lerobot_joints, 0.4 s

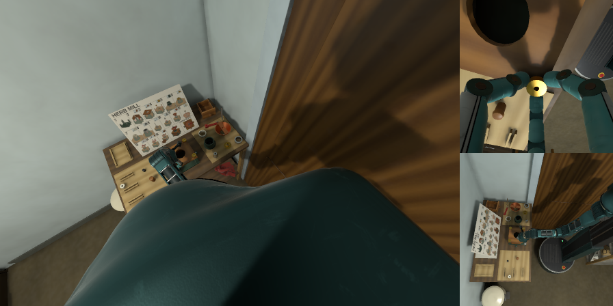R joints -9 13 86 -14 -60 -159, 519 49 910, 1 0 -100, -99 16 -1, 22, tips 0 -19 153, 17 10 153, -18 10 153. Torso joints 828. Base. Camera 83 -35 1702, 38 -25 -89, -55 -84 0
{"j1.pos": -9.5, "j2.pos": 12.5, "j3.pos": 85.9, "j4.pos": -14.0, "j5.pos": -60.4, "j6.pos": -158.5, "grip.pos": 15, "thumb_x.pos": 0.0, "thumb_y.pos": -18.7, "thumb_z.pos": 152.7, "index_x.pos": 16.7, "index_y.pos": 9.6, "index_z.pos": 152.7, "middle_x.pos": -17.6, "middle_y.pos": 10.2, "middle_z.pos": 153.0, "t1.pos": 827.6, "forward.pos": 0.0, "left.pos": 0.0, "turn_left.pos": 0.0}

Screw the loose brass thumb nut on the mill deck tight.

{"j1.pos": -14.4, "j2.pos": 17.6, "j3.pos": 78.7, "j4.pos": -34.8, "j5.pos": -76.3, "j6.pos": -117.7, "grip.pos": 3, "thumb_x.pos": 0.0, "thumb_y.pos": -3.6, "thumb_z.pos": 144.4, "index_x.pos": -3.8, "index_y.pos": -1.9, "index_z.pos": 140.3, "middle_x.pos": 2.6, "middle_y.pos": -1.5, "middle_z.pos": 140.5, "t1.pos": 827.6, "forward.pos": -0.1, "left.pos": 0.0, "turn_left.pos": 0.0}
